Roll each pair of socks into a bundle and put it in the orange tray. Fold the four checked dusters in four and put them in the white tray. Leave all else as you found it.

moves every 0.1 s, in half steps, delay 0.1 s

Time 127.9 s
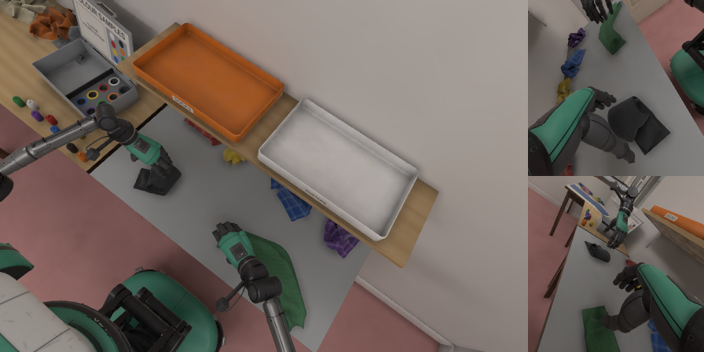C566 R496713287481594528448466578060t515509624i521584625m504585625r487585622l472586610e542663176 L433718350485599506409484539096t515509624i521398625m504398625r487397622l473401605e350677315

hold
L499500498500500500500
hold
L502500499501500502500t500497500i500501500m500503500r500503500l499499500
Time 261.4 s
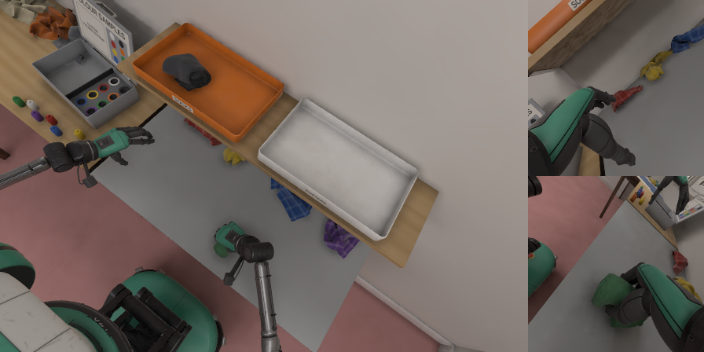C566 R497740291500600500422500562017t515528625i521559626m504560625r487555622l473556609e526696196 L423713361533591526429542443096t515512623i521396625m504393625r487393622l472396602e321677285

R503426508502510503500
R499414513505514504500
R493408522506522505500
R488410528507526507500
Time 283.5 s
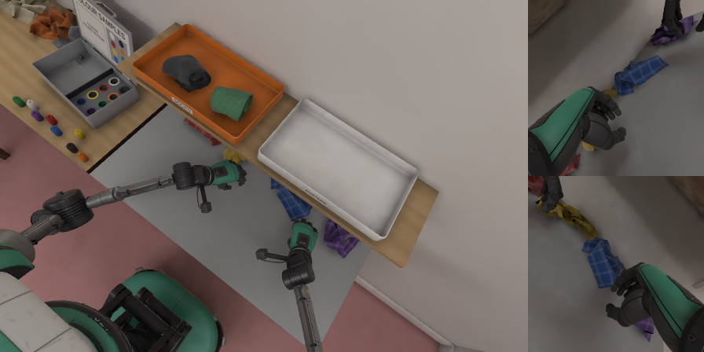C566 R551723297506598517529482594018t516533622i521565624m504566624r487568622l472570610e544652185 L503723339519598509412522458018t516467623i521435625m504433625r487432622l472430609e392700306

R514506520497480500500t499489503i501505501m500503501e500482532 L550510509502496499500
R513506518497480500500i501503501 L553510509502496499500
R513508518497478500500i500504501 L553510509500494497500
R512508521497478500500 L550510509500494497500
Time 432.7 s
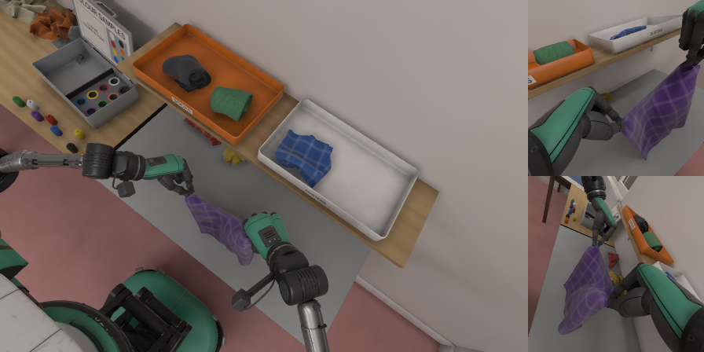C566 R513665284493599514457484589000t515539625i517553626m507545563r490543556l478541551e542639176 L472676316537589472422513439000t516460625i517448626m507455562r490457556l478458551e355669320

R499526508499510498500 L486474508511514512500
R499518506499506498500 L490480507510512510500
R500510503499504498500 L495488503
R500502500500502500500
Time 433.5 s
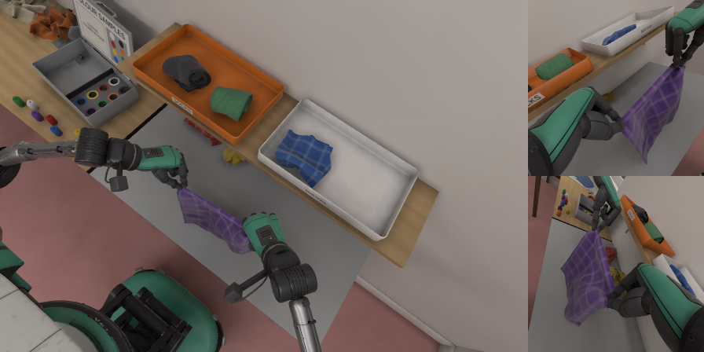C566 R513670285495599513463486592000t515539625i517553626m507545563r490543556l478541551e543640176 L469671317527593476416511447000t516460625i517448626m507455562r490457556l478458551e358665322

hold
hold
hold
hold
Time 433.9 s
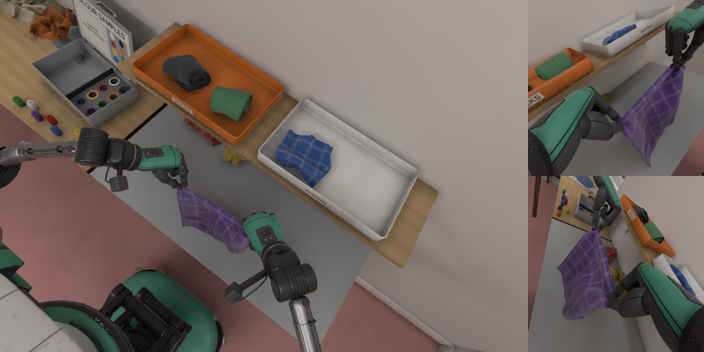C566 R513671285495599513463486592000t515539625i517553626m507545563r490543556l478541551e543640176 L469671317527593476416511447000t516460625i517448626m507455562r490457556l478458551e358665322

hold
hold
hold
hold
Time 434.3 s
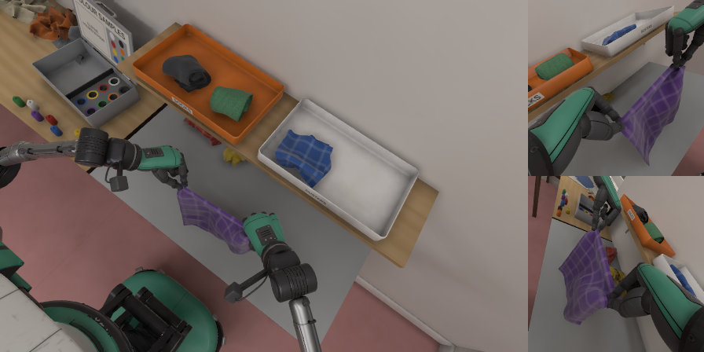C566 R513671285495599513463486592000t515539625i517553626m507545563r490543556l478541551e543640176 L469671317527593476416511447000t516460625i517448626m507455562r490457556l478458551e358665322

hold
hold
hold
hold
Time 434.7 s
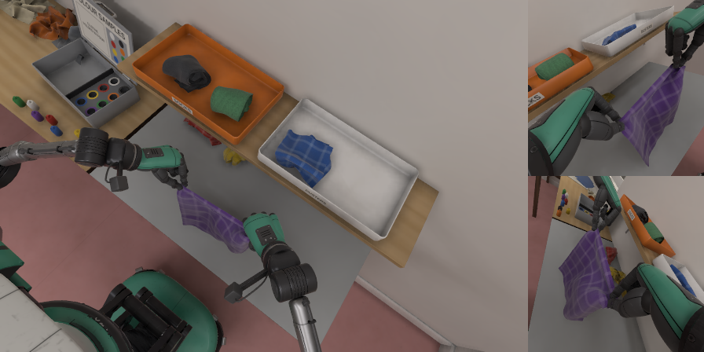C566 R513671285495599513463486592000t515539625i517553626m507545563r490543556l478541551e543640176 L469671317527593476416511447000t516460625i517448626m507455562r490457556l478458551e358665322

hold
hold
hold
hold
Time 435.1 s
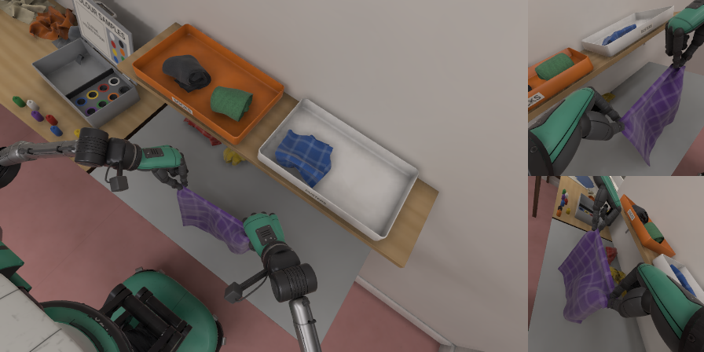C566 R513671285495599513463486592000t515539625i517553626m507545563r490543556l478541551e543640176 L469671317527593476416511447000t516460625i517448626m507455562r490457556l478458551e358665322

hold
hold
hold
hold
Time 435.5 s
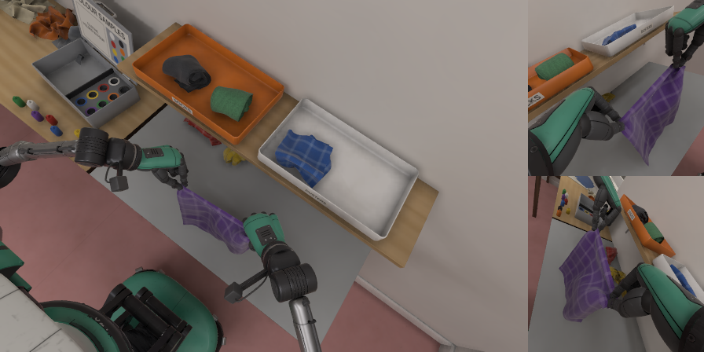C566 R513671285495599513463486592000t515539625i517553626m507545563r490543556l478541551e543640176 L469671317527593476416511447000t516460625i517448626m507455562r490457556l478458551e358665322

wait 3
L498500501
R500510497501504502500 L497510500502500499500
R498520494503506500500 L497520495
R498530490506508501500 L496528491502500496500
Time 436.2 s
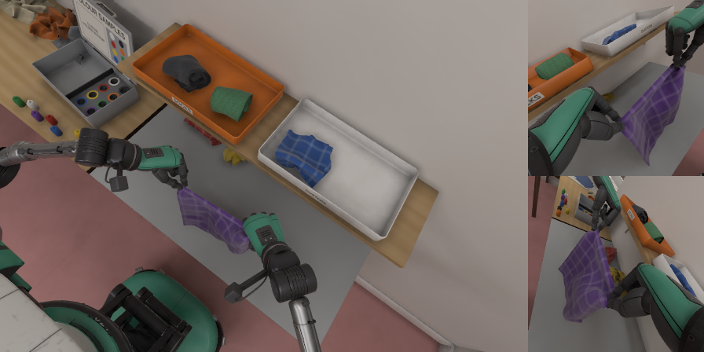C566 R513671285495599513463486592000t515539625i517553626m507545563r490543556l478541551e542640176 L469671317527593476416511447000t516460625i517448626m507455562r490457556l478458551e358666322

R496534491507510503500 L494534492504500492500
R494534495507512503500 L491534494504500492500
R490532500506510501500 L487532499504500495500
R487528509 L482526510
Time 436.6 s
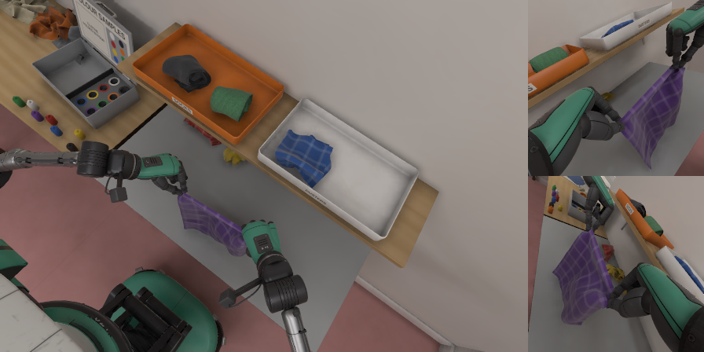C566 R512679284494598518471481594000t515539625i517553626m507545563r490543556l478541551e542643171 L468679316531593479416516448000t516460625i517448626m507455562r490457556l478458551e352667319

R483522517501502502500 L479522519
R480518524e505490528 L478518525
R478514528 L478516528
R479510529 L477512530
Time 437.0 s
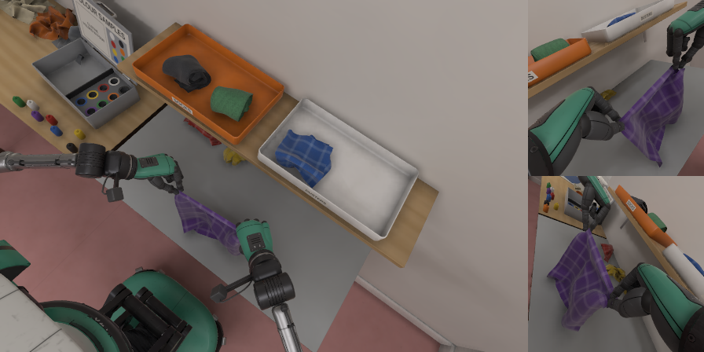C566 R508684287494598520473479594000t515539625i517553626m507545563r490543556l478541551e542643174 L464684319532593480416517448000t516460625i517448626m507455562r490457556l478458551e346666316

R480510531 L479510532
R481510533 L480510534
R482510534 L481508533
R485508530 L483508529
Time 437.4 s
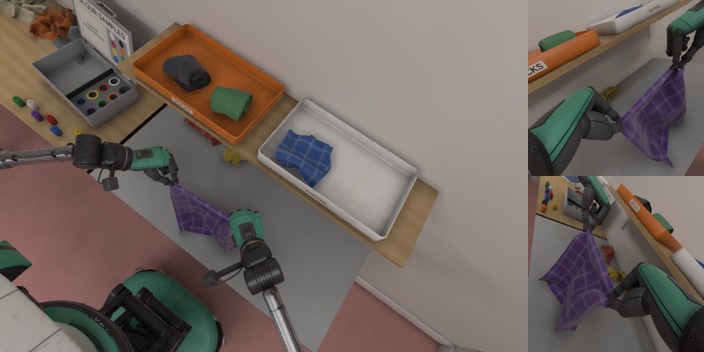C566 R504686294494598520473479594000t515539625i517553626m507545563r490543556l478541551e544642183 L459686326532593480416517448000t516460625i517448626m507455562r490457556l478458551e341664314

R489504522 L489504522
R495502511502500499500 L492502513
R500500503
hold
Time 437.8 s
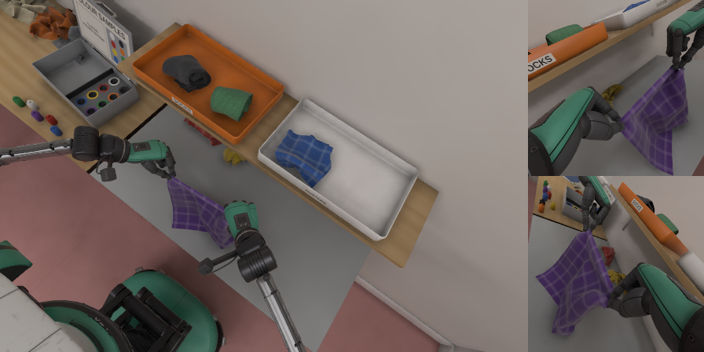C566 R501688299494598520473479594000t515539625i517553626m507545563r490543556l478541551e544642189 L457688331532593480416517448000t516460625i517448626m507455562r490457556l478458551e339663313

hold
hold
hold
hold
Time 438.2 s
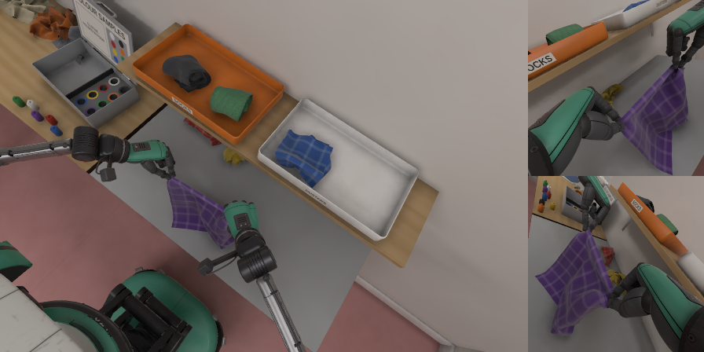C566 R501688299494598520473479594000t515539625i517553626m507545563r490543556l478541551e544642189 L457688331532593480416517448000t516460625i517448626m507455562r490457556l478458551e339663313

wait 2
R504494502506504501500 L502494503505500494500
R507490507514506502500 L506490508511500488500
R510486510521508505500 L505486511513500484500
R511484512525508507500 L508484514516498481500
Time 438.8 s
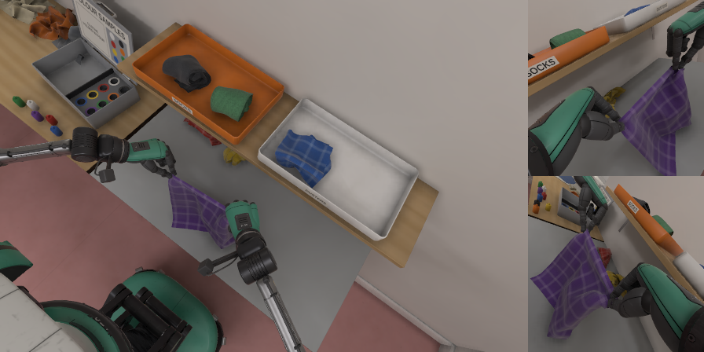C566 R502687300494597525475474593000t515539625i517553626m507545563r490543556l478541551e544643187 L458687332536592483417523449000t516460625i517448626m507455562r490457556l478458551e338662312

R513486515521506505500 L510486518513498484500
R514490520512504504500 L513490522509500489500
R517494525 L517494527
R520498528503500500500 L520498528e523512516
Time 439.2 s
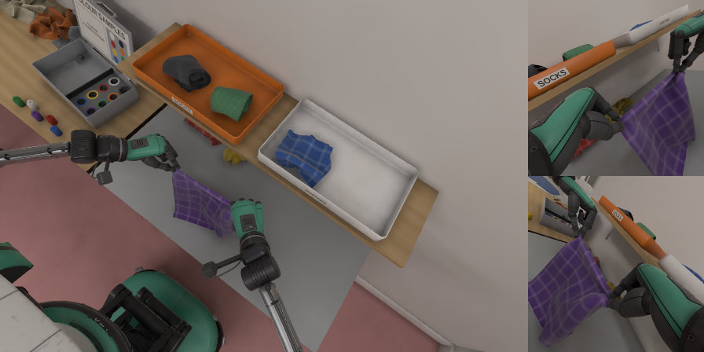C566 R504684303492592538481461590000t515539625i517553626m507545563r490543556l478541551e544645185 L460684335545589491421536451000t516460625i517448626m507455562r490457556l478458551e337662311

R520500528e499492523 L520500528
R520500525 L518498526
R516496523 L515498521
R513500515 L511500516
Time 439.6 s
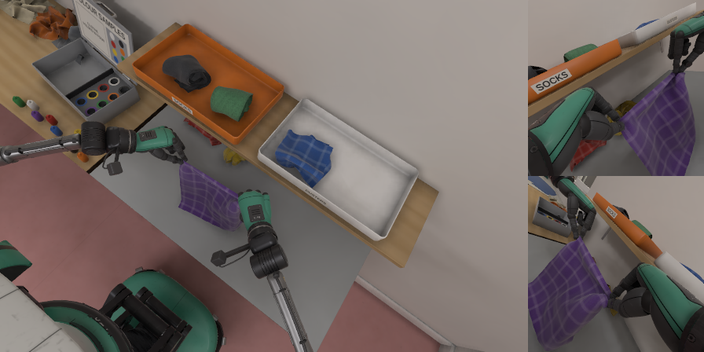C566 R509683310491591540481459589000t515539625i517553626m507545563r490543556l478541551e544644189 L465684342546588492421537451000t516460625i517448626m507455562r490457556l478458551e342665314

R507498510
hold
hold
hold
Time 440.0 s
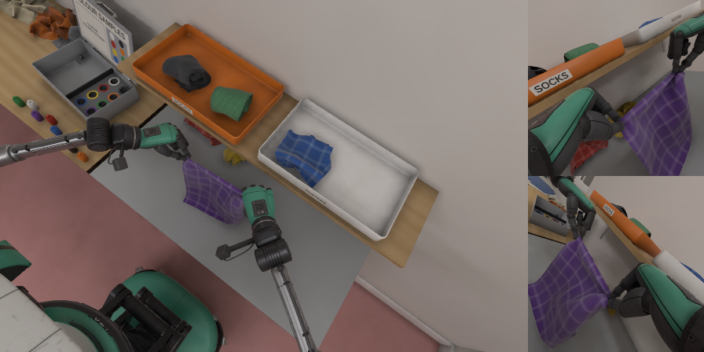C566 R511684312491591540481459589000t515539625i517553626m507545563r490543556l478541551e544644191 L466684344546588492421537451000t516460625i517448626m507455562r490457556l478458551e344666315

L500500500
hold
hold
hold
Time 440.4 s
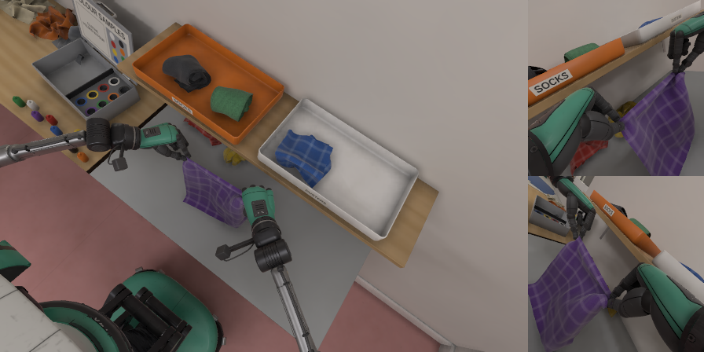C566 R511684312491591540481459589000t515539625i517553626m507545563r490543556l478541551e544644191 L466684344546588492421537451000t516460625i517448626m507455562r490457556l478458551e344667315

hold
hold
hold
hold
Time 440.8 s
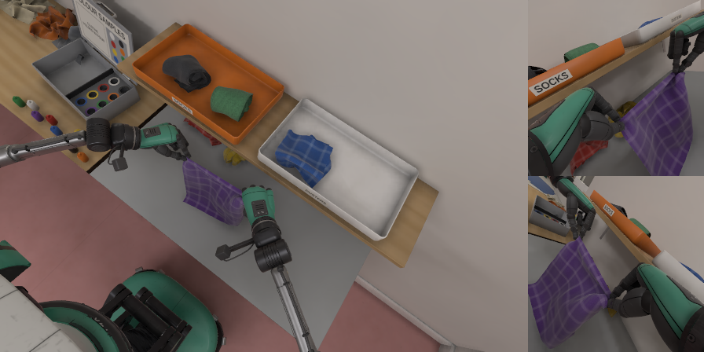C566 R511684312491591540481459589000t515539625i517553626m507545563r490543556l478541551e544644191 L466684344546588492421537451000t516460625i517448626m507455562r490457556l478458551e344667315

hold
hold
hold
hold
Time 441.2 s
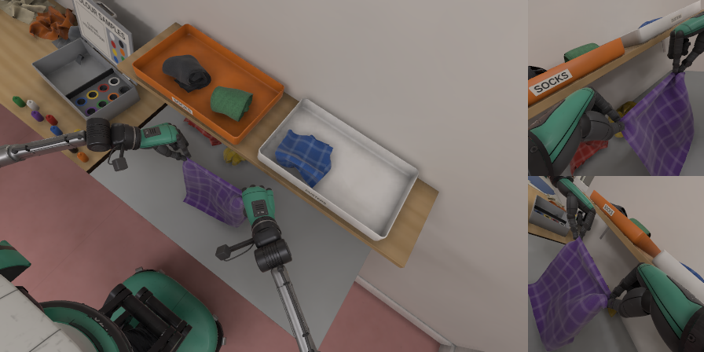C566 R511684312491591540481459589000t515539625i517553626m507545563r490543556l478541551e544644191 L466684344546588492421537451000t516460625i517448626m507455562r490457556l478458551e344667315

hold
hold
hold
hold
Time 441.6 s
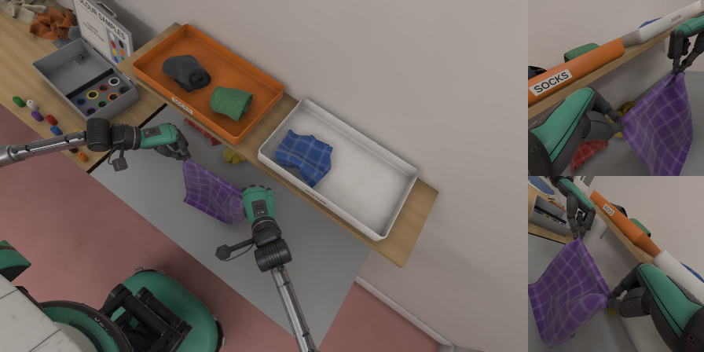C566 R511684312491591540481459589000t515539625i517553626m507545563r490543556l478541551e544644191 L466684344546588492421537451000t516460625i517448626m507455562r490457556l478458551e344667315

hold
hold
hold
hold
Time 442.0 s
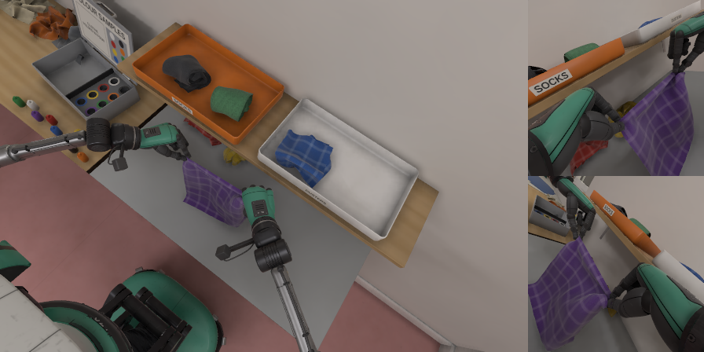C566 R511684312491591540481459589000t515539625i517553626m507545563r490543556l478541551e544644191 L466684344546588492421537451000t516460625i517448626m507455562r490457556l478458551e344667315

hold
hold
hold
R497508500502502499500 L497502502500500497500
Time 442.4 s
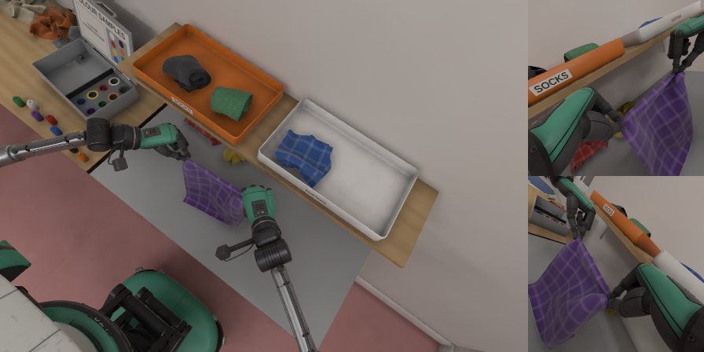C566 R511684312491591540481459589000t515539625i517553626m507545563r490543556l478541551e544644191 L466684344546588492421537451000t516460625i517448626m507455562r490457556l478458551e344667315

R492514503503502500500 L492506506502500496500
R486520505504500502500 L487508509504500495500
R482520510506500501500 L482510513
R479518515 L480510517500500497500
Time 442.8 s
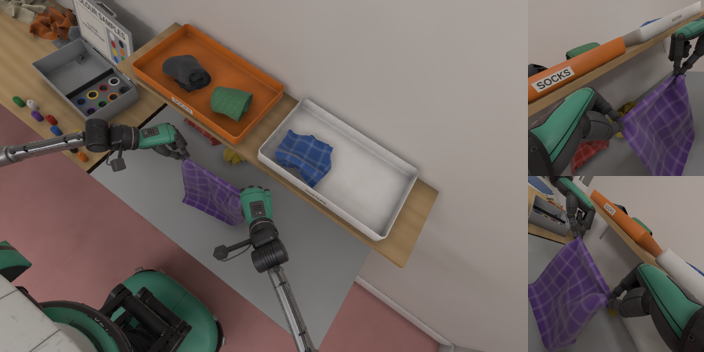C566 R509686313491591541482458589000t515539625i517553626m507545563r490543556l478541551e544645191 L465685346549587494422540452000t516460625i517448626m507455562r490457556l478458551e342666314

R477514516 L477508519
R477512519 L475506520
R477510519 L477506519
R477512519 L478506520
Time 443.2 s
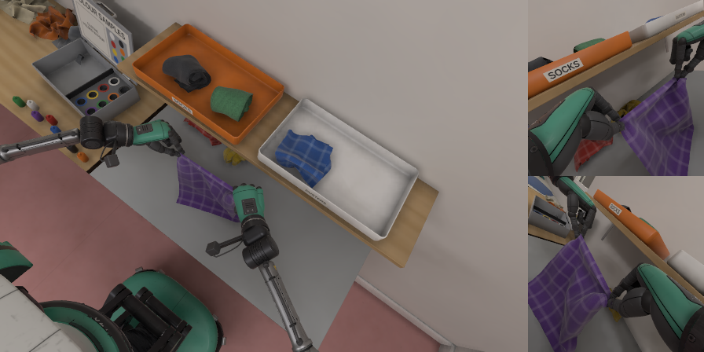C566 R504690317491590543482456588000t515539625i517553626m507545563r490543556l478541551e544648196 L460687350550587494423541452000t516460625i517448626m507455562r490457556l478458551e339664312

R477512519 L478506520
R480510517 L480506517
R486506512 L484504511
R492502506e500496510 L492500506
